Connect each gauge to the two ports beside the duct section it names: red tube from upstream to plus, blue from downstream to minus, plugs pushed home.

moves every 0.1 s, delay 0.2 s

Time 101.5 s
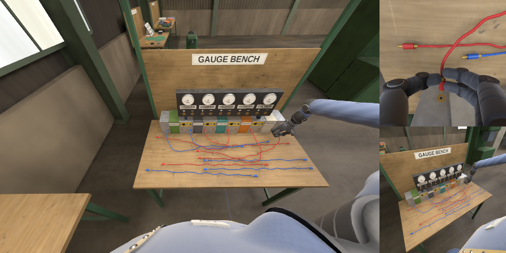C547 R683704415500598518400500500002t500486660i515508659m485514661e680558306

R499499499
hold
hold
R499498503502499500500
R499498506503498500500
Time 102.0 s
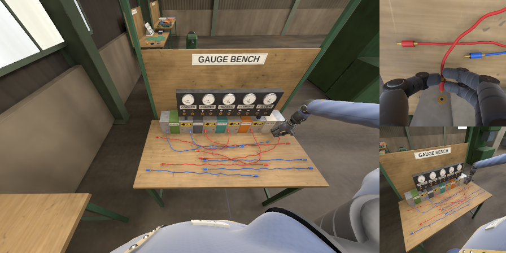C547 R684705416500599517400500500002t500486660i515508659m485514661e679559308

R499497507503498499500
R499497507503498499500
R499498507
R499498506
R498498505
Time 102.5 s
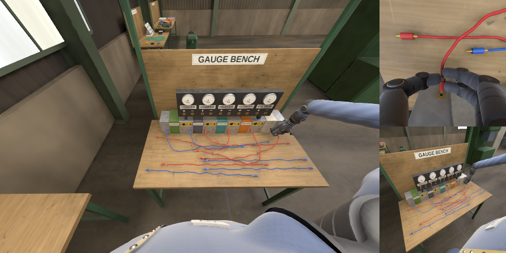C547 R683705419500598521400501497002t500486660i515508659m485514661e679559308

R498498503
R498497502
R498497502
R498497502
R498497503
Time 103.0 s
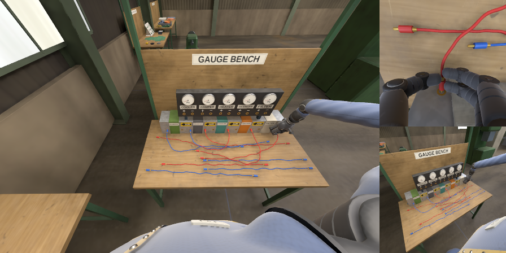C547 R683705422500598522400501497002t500486660i515508659m485514661e678560311

hold
hold
hold
hold
hold
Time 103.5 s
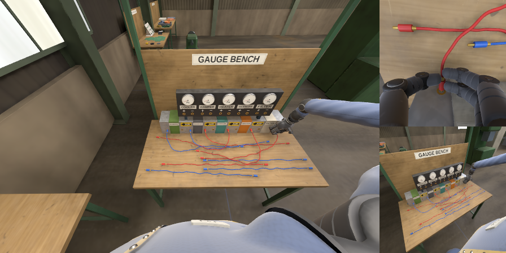C547 R683705423500598522400501497002t500486660i515508659m485513661e677560311

Rt500513491i500493496m500488494
R499497501t500518487i500489494m500484491
R499497503t500522484i500486492m500481489
R498497504t500523483i500486491m500480488
R498498505
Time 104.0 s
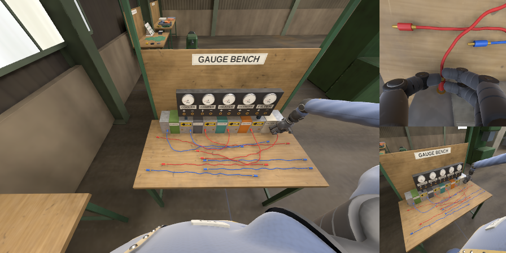C547 R683705423500598522400501497001t500486660i515507658m485513661e677560311

R498498507
R498497508i500486492
R498497509
R498497510
R498497508
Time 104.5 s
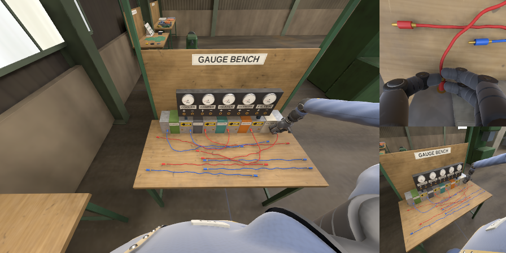C547 R683705425500598522400501497001t500486660i515506658m485513661e676561313

hold
hold
R499497504
R499497502i500487491
R499497500t500516488i500493495m500486492
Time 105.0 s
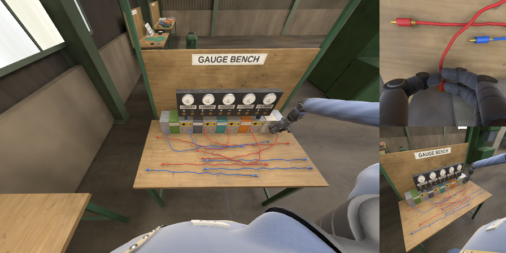C547 R683705426500598522400501497001t500486660i515506659m485513661e676561314

R499497499t500502496i500506499m500499497
R499497499t500492498i500515501m500507499
Rt500490498i500516501m500509499
Rt500489500i500514502m500509501
R499496498t500495500i500506501m500505501
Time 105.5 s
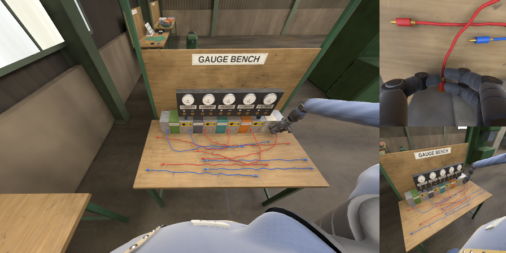C547 R683705425500598522400501497009t500483658i515514659m485515659e676561313

R499495498t500499500i500501500m500501500
R499494498t500501500
R499491497i500498500
R500487494
R500483489500499500500e504492495
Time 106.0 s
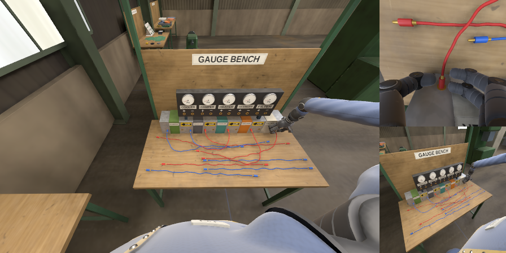C547 R683704425500598522400501497023t500476658i515523660m485522660e677560312

R500480483500498500500e508492489
R498478476500497500500e512493480
R497479468499496500500e513492473
R490480466499493500500
R481483467499491499500
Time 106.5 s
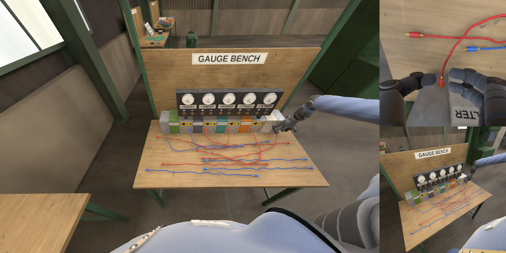C547 R683694416500598522400501493022t500477659i515521660m485522660e682555303

R468489471499488499500
R457493478499486499500
R449496482499485498500
R445498483499484498500
R444498483499483498500
